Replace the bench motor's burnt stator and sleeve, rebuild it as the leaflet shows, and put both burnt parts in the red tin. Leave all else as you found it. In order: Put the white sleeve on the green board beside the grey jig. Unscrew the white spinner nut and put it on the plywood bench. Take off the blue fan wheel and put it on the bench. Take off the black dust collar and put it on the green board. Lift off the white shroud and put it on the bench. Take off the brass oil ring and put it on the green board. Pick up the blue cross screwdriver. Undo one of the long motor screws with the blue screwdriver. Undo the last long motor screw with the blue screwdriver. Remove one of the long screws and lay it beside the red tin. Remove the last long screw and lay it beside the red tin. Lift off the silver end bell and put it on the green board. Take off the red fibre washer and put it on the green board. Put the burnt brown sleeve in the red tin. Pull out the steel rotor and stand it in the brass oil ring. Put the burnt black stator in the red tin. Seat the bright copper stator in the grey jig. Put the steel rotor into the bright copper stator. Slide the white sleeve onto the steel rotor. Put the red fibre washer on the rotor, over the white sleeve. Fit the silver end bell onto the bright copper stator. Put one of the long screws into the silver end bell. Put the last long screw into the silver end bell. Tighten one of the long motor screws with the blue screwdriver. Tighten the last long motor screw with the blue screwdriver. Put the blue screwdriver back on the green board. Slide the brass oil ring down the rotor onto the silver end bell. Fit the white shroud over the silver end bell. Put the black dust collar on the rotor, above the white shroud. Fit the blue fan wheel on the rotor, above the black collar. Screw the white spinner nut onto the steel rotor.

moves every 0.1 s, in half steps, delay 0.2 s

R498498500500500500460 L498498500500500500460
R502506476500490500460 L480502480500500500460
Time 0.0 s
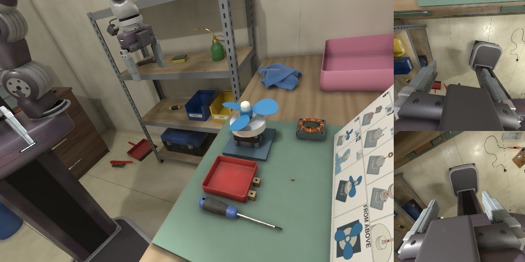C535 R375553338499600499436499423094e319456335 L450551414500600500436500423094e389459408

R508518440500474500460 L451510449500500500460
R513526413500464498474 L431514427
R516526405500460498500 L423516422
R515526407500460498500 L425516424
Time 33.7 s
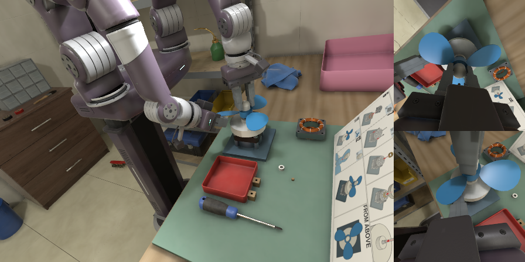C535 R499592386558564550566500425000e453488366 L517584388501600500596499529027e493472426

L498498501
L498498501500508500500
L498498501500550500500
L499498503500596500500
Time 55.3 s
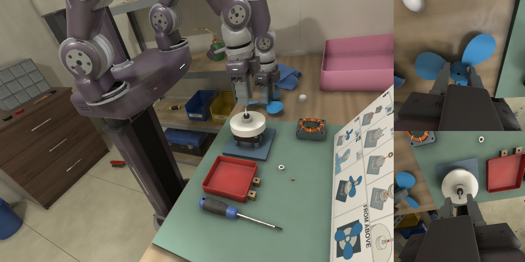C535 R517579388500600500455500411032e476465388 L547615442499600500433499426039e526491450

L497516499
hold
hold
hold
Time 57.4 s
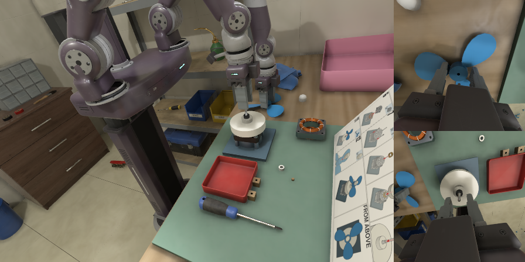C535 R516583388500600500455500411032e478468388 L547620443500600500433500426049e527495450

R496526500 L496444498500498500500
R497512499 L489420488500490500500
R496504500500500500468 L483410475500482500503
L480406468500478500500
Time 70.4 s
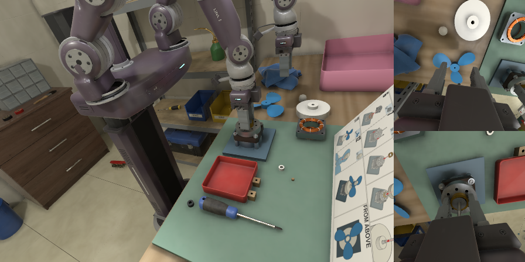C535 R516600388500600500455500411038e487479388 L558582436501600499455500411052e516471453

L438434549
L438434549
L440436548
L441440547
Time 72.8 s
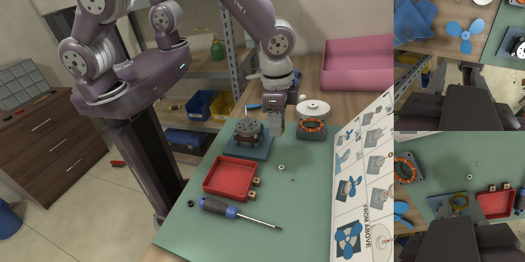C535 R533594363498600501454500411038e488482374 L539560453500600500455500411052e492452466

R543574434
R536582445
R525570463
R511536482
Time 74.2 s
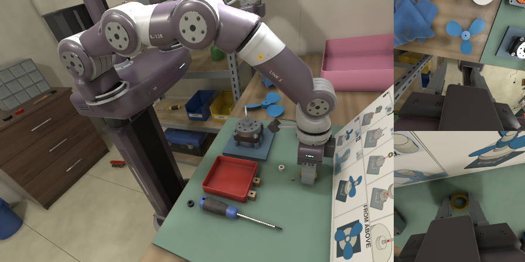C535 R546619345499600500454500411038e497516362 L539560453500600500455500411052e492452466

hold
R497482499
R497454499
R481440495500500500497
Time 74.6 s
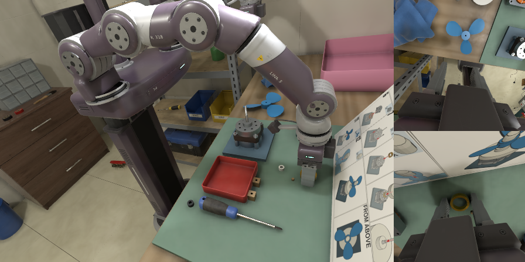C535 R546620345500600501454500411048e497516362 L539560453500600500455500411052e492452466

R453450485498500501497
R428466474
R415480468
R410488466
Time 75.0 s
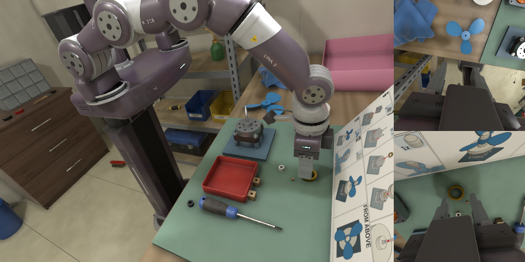C535 R542610344500600500454500411045e495505361 L539560453499600500455500411052e492452466

R407490465
R407490465
R407490465
R408490467
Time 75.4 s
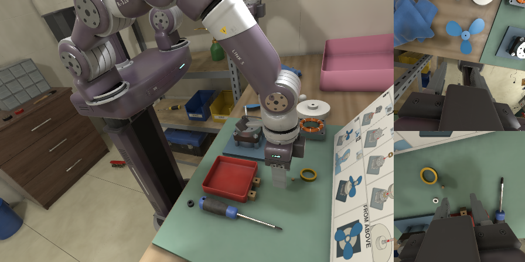C535 R524607337500600500455500411045e487494356 L539560453499600500455500411052e492452466

R408490467
R407492465
R407492465
R428492474
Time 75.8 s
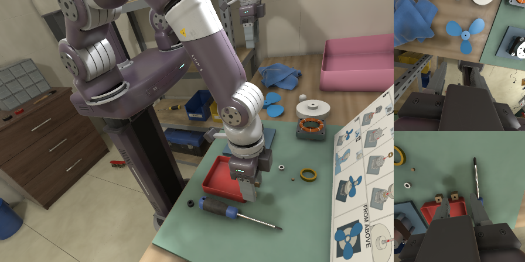C535 R505606330500600500455500411045e478487349 L539560453499600500455500411052e492452466

R462496489
R489498497
hold
hold
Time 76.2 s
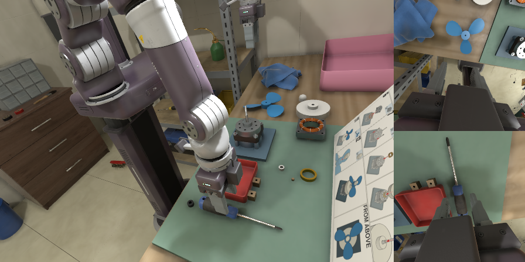C535 R491605325500600501455501411045e471483344 L538560453500600500455500411052e492452466

R497520506500502500494
R496544509
R496558509
R498558504
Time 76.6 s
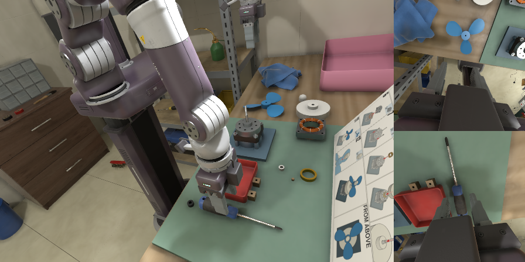C535 R491606325500600500454500411039e471484343 L539560453500600500455500411052e492452465

R498544501
R498526501497500499500
R497512502
hold
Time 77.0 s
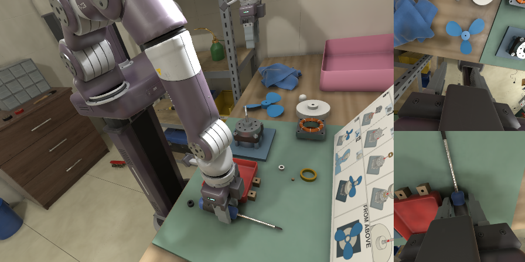C535 R491618326499600501454501411039e475494341 L539560453500600500455500411052e492452466

hold
R500498500500500500461
hold
hold
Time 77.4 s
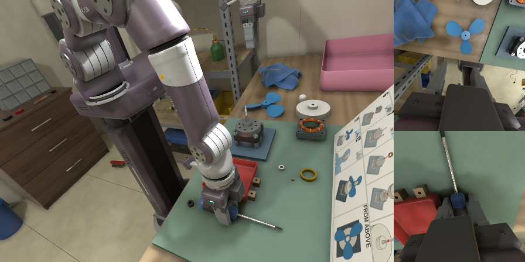C535 R491619326500600500454500411039e475496341 L539560453500600500455500411052e492452466

hold
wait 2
R498452501
R499410507502504499500
R505402534510524494500
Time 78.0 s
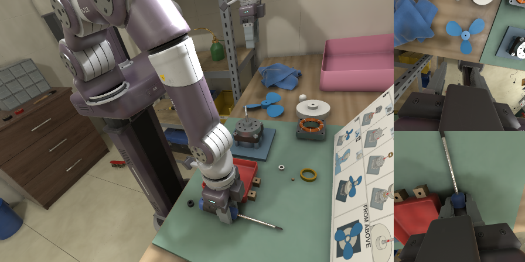C535 R491619326499600500454500411029e475496341 L539560453500600500455500411052e492452466

R514418566521544488500
R520430588529558486500
R522436596536566487500 L496498493496500500500
R523438597540568489500 L477492460482502505500
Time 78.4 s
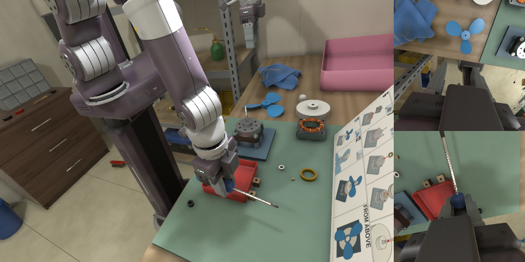C535 R493600335506600508436510424029e470480347 L538560453500600500455500411052e492452466

R524438599542568493500 L455486424468502509500
R523438602545566495500 L444484405460504511500
R522438600547564498500 L442482402456504511500
R522438600551562501500 L444480401454504512500
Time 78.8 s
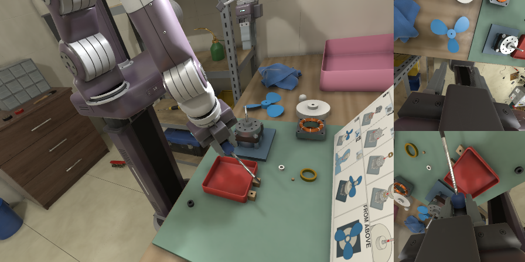C535 R498588355521594527410529469029e465470355 L533558442495599486454485412052e490452465

R522436600553562504500 L444480401454504512500
R522434600556558510500e488486519 L444480401454504512500e501502490
R520438592554552511500 L445478403454504512500e504504486
R513460559536532507500e499488514 L445476403454502512500e502512487
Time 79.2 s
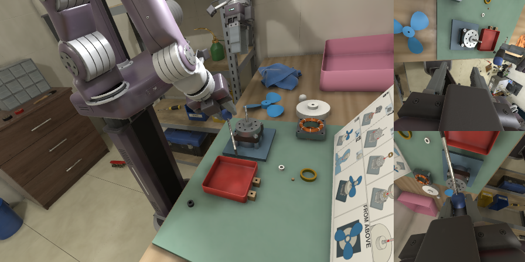C535 R503575376535582545407528522029e461464362 L521555421487589457454456423052e486452464

R504484523514512501500e502498503 L447478410456502511500e503516485
Re502502496 L466482444471502505500e505510488
L485492478488500502500e504504495
L496496498e502502499
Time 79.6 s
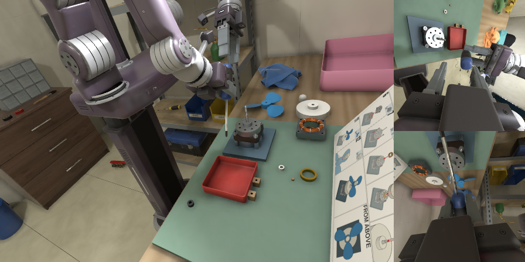C535 R505568386542573554412517544029e460461366 L510551401479571433457432441052e487454460

Le503502501
hold
hold
hold
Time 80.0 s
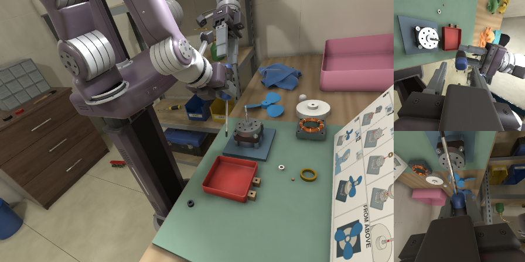C535 R505568386542573554412517544029e460461366 L510550401479570432457430442052e487454460

R498498504 L496500500
hold
hold
L498498501
hold
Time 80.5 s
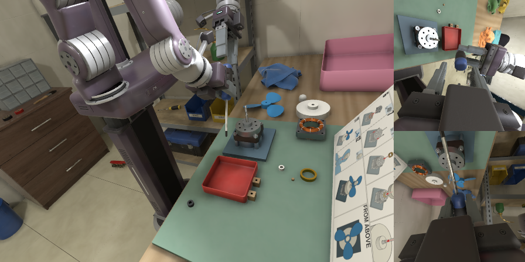C535 R505568386542573554412517544029e460461366 L510551401479570432457430442052e487454460

L493506492
L485520474
L482534460
L482542455
L486538462
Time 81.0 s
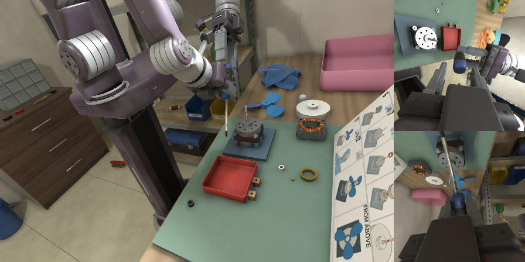C535 R505568386542573554412517544029e460461366 L508554397479570432457430442052e488455459

L489526476
L493514488
hold
L497500499
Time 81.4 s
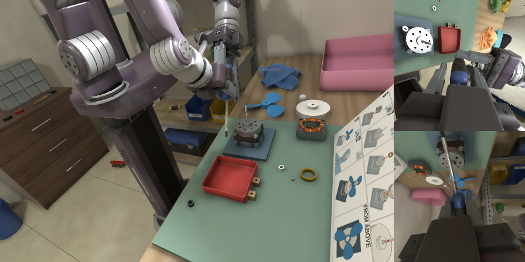C535 R505568386542573554412517544029e460461366 L506561389479570432457430442052e491460452

hold
hold
hold
L498498501500500500460
L498498501500500500460
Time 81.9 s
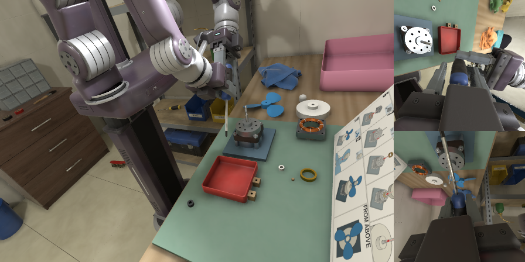C535 R505568386542573554412517544029e460461366 L505561389479570432457430442052e491461451

L498498501500500500463
R498498501 L498498501
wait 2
R498498501500502500521
hold
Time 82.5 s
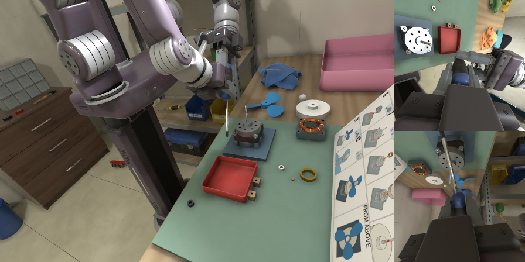C535 R505568386542573554412517544029e460461366 L506561389479570432458430442031e491461451

R498498501500500500500
hold
hold
hold
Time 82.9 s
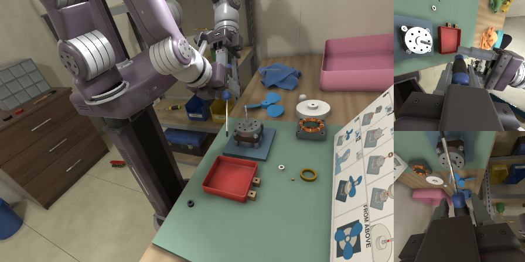C535 R505568386542573554412517545050e460461366 L505561389479570432457431442031e491461451

R488484486
R470458459
R463452447489486493540 L500498500499514487500
R470472455471458477540 L505496497500538463500
R480494465456438467536 L509496495501554444500
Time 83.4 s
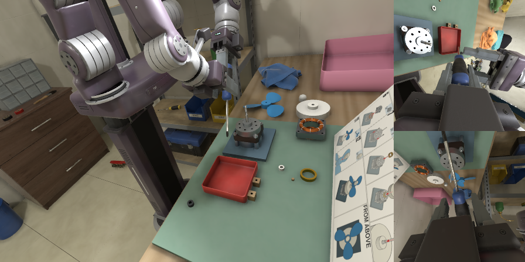C535 R503564382542573554412517545050e456459365 L506561389479570432458430442031e491461451

R488506466453430465500 L512496493502562442500
R488510466454428467500 L512496493502564443500
R487512464455426468500 L512496493503566445500
R487514464457426469500 L510496494505566449500
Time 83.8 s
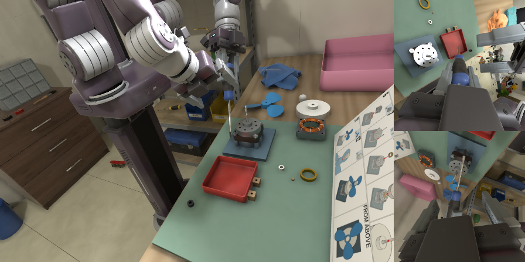C535 R498562372537579549411546494094e450456365 L508561387481578441416456469031e489460450

R487512464458424471500 L509496492505570451500
R488512466459424473500 L511496491507570455500
R488512466460424474500 L511498491508572457500
R488512466463422475500 L511496491508576457500
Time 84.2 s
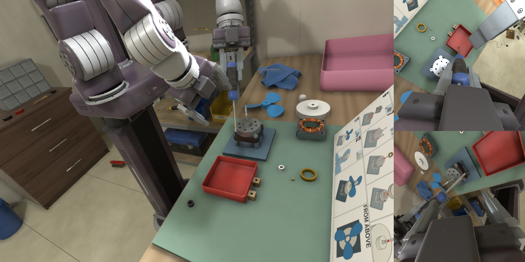C535 R495565364531585542443552437094e450457364 L510561386485587452402491516031e488459447

R487512464464420477500 L513496490507580459500
R485512465465418479500 L512498489510586460500
R486512467466418480500 L514498488511592462500
R488512466467418482500e507504492 L514498488513594465500e501508486
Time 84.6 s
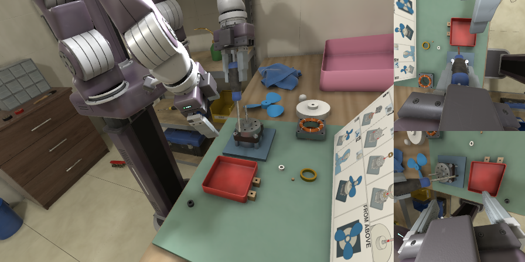C535 R493567357525590536491539408094e450459363 L513560384488593464422514561031e488459444

R487512464468416484500 L515498489515596469500
R487512464471414484500 L515498489517598472500
R488512466473414488500 L514498488517598477500
R490508474479434491500 L515500487517598481500
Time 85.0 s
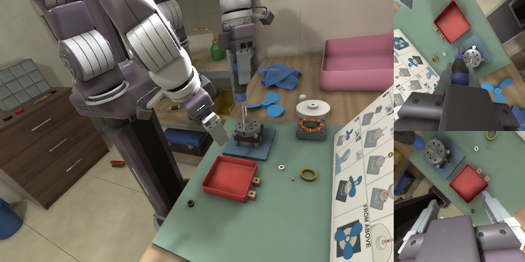C535 R490570349519594528552515416094e451460361 L516561381493598480484519597031e488462438

R494502490489468497500 L516502488518596487500
L512502493516576491500
L505500497507538496500
hold
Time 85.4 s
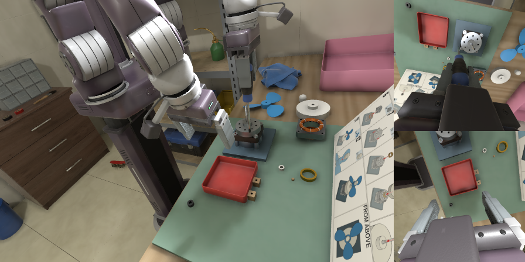C535 R489572343513597522585500447094e451461360 L519561378498600497554504584031e490467431

hold
hold
L499498503500500500500
L501498502
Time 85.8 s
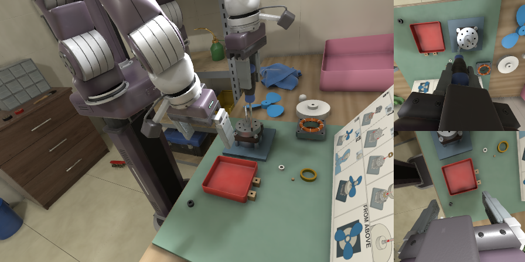C535 R489572344513597522585501447094e451461360 L520561377500600500568500574031e490468429

L508498502
L513500502
L510508501
L504516502
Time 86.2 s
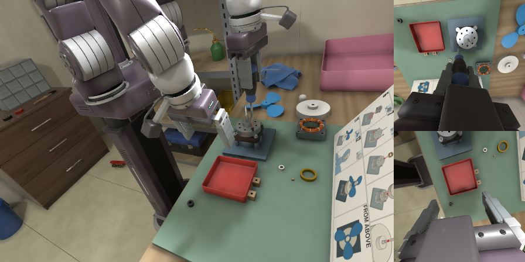C535 R489572344513597522585501447094e451461360 L521561377500600500568500574031e491468428

L499520503
L498518504499494498500
L498512505499462498500
L499502510500426500500
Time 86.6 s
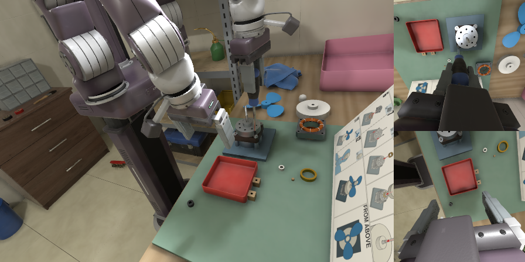C535 R489572344513597522585501447094e451461360 L522566377500600500566500575031e492470427

L497504511500408500500
L496504509500410500500
L497504506500444500500
L498504505501478502500
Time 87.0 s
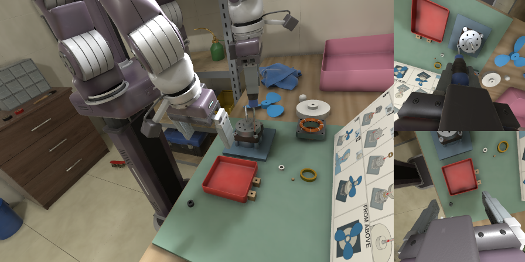C535 R489572344513597522585501447094e451461360 L522566378501600500522500598031e492470428

hold
hold
L495504507500454500500
L492504509500408500500
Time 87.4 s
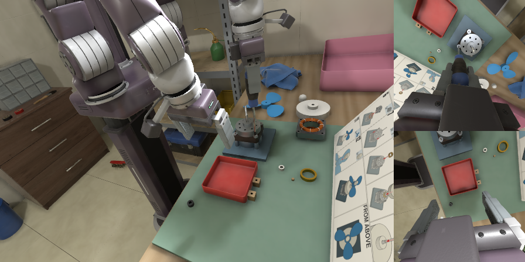C535 R489572344513597522585501447094e451461360 L522566378500600500504500600031e492470428

L492504509500386500500
L491504508501384502500
L490504506501386502500
L489504504501386502500
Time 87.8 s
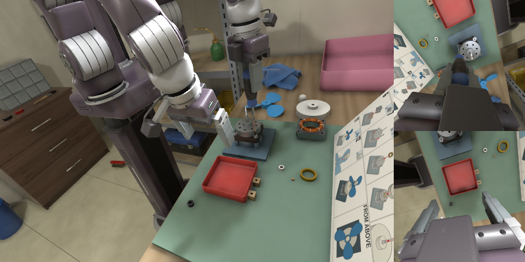C535 R488572344513597522585501447094e451461360 L521565379500600500436501577031e491469429

L489504501501384502500
L489504501501384502500
L490504499500386500500
L492504498498386501500
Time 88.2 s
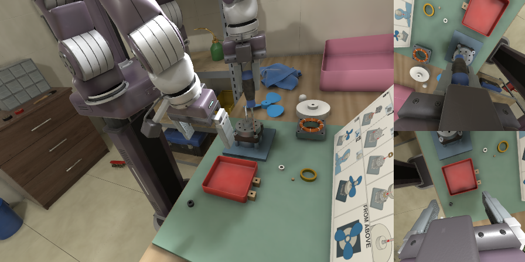C535 R489572344513597522585501447094e451461360 L519565379500600500401500514031e491468429

L494504497498384501500
L495504496498384501500
L497504495500386500500
L499504494500386500500
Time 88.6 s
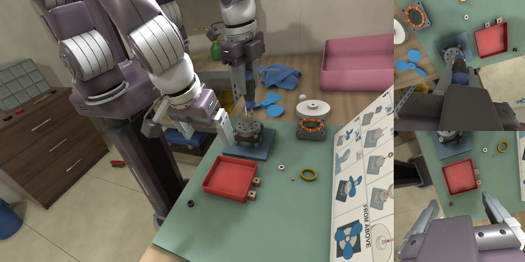C535 R488572344513597522585501447094e451461360 L518565378500600500430500428031e490468428

L501504493500384500500
L502504495498384501500
L505504497497386499500
L506504499497386499500
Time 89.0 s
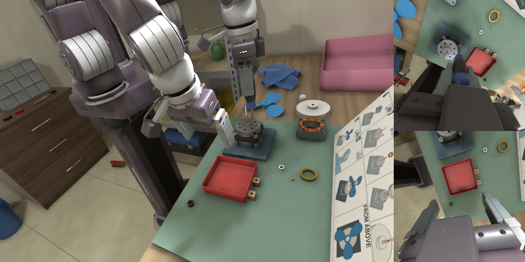C535 R489572344513597522585501447094e451461360 L518565376500600501507501400030e490469426

L506504499500384500500
L507500501500392500500
L504486502499436498500
L499472503499490498500
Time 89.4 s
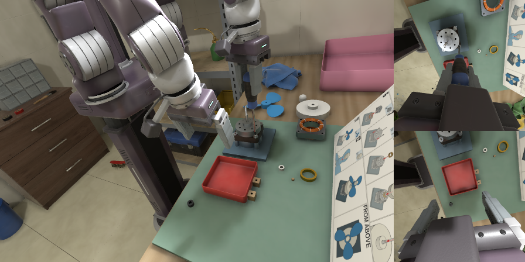C535 R489572344513597522585501447094e451461360 L520565375499600500571501430030e491470426

R498498504499500498500 L495472503499552498500
L491486505500596500500
L491496508500616500500
L493498508501618502500
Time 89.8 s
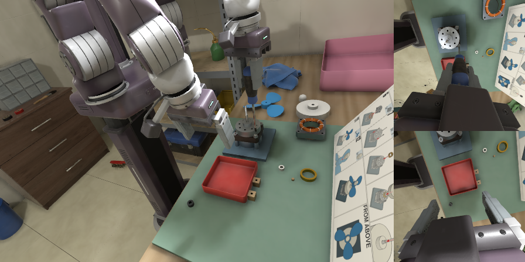C535 R488572344514597522585500447094e451461360 L519561375500600500557499418030e490468428

L494498510501620502500
L494498510500620500500
L497498511500618500500
L500498512500618500500
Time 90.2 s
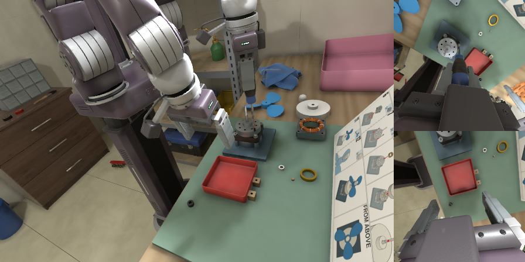C535 R489573344514597522585500447094e451461360 L518562376500600500484500401030e490467428

L501498511500618500500
L501498511500620500500
L503498510500620500500
L505498509500620500500
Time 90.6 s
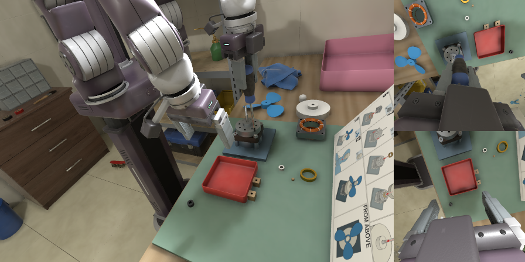C535 R489572344514597522585500447094e451461360 L518561378500600500414500449030e489466429

L507498508500618500500
L507498505500620500500
L508498502499620498500
L507498501499620498500
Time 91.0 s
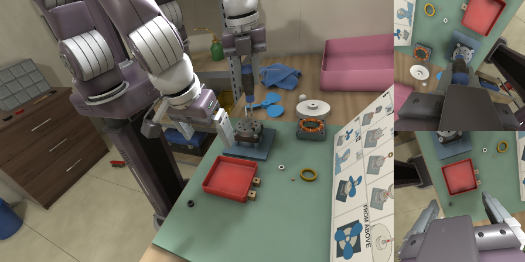C535 R489572344514597522585500447094e451461360 L520562379499600501406499533030e490466430

L506498499500620500500
L506498499500620500500
L505498497498620501500
L504498495497620499500
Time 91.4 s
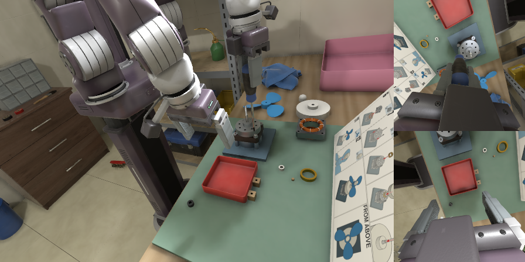C535 R489572344514597522585500447094e451461360 L521562379500600501466499594030e491467429

L501498493499620498500
L499498494500612500500
L498496497500572500500
L500496500498528501500
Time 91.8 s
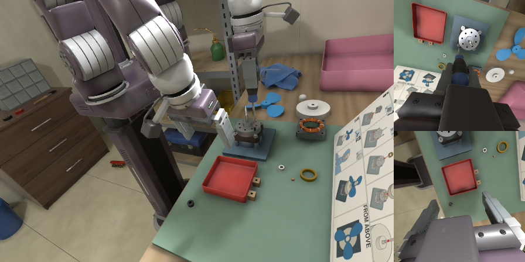C535 R489572344514597522585500447094e451461360 L522562377501600500550499587030e491467428

hold
L500498504
L499502503
L498516504
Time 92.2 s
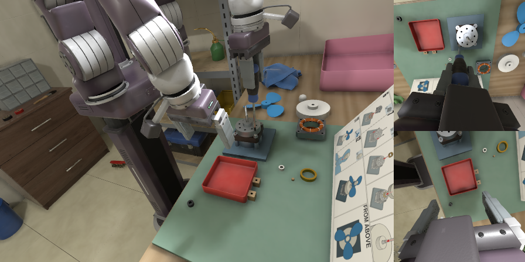C535 R489572344514597522585500447094e451461360 L522561377500600500568500574030e492468428

L498528504500496500500
L500522504500478500500
L500508504500460500500
L498502505500468500500
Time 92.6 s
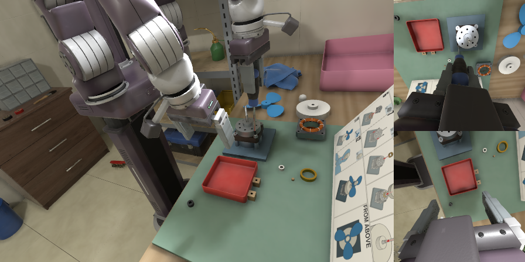C535 R489572344514597522585500447094e451461360 L522565377500600500565500576030e492469427

hold
hold
L499502507500452500500
L499502510500404500500
